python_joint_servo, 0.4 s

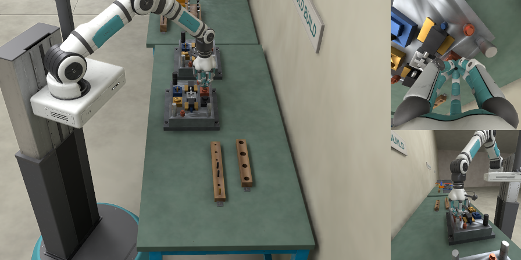R joints -63 58 76 -2 46 54, 360 572 967, 3 -1 -100, 98 18 3, 4, tips 0 -11 147, 10 -4 147, 6 8 148, -6 8 147, -9 -3 148. Torso joints 846. Base. Camera 1020 -1078 2164, -30 71 -64, 92 40 1
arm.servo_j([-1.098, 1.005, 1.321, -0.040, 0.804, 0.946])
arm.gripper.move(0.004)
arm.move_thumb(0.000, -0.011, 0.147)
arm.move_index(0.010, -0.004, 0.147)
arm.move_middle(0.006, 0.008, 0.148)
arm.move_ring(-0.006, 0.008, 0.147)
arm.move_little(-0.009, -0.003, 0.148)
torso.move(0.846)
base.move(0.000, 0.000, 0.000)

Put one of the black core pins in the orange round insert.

arm.servo_j([-1.097, 0.988, 1.334, -0.039, 0.809, 0.943])
arm.gripper.move(0.011)
arm.move_thumb(0.000, -0.015, 0.145)
arm.move_index(0.014, -0.005, 0.146)
arm.move_middle(0.008, 0.012, 0.147)
arm.move_ring(-0.008, 0.011, 0.146)
arm.move_little(-0.013, -0.004, 0.147)
